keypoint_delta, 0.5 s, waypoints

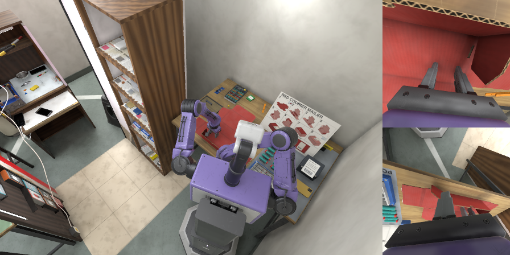R 200 1199 606, 4 94 33, -97 -4 22, 0. L 170 1286 853, 10 99 10, -70 0 71, 42. Base. Camera 1442, 0 82 58, 100 0 0

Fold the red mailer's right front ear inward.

R515561513504501497495501499 L497510503497499503504500496
